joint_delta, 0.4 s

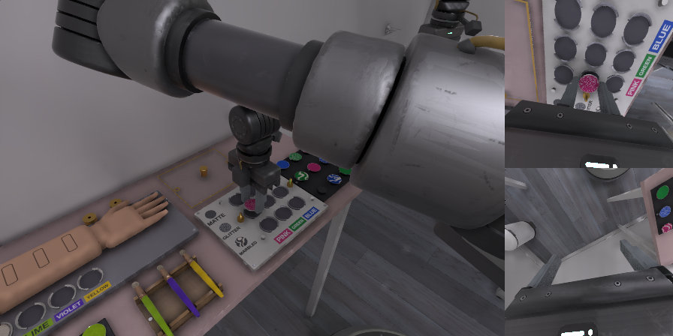R joints 120 36 -117 109 -75 21 159, 505 -279 229, 0 0 -100, 0 100 0, 110. L joints 100 38 -124 120 -62 -6 -86, 434 274 43, 0 0 -100, -96 -27 0, 36. Torso joints 719. Base. Camera 20 497 521, 69 -37 -63, -45 -89 2

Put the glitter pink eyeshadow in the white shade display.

L477498497490510480502497 B500500500
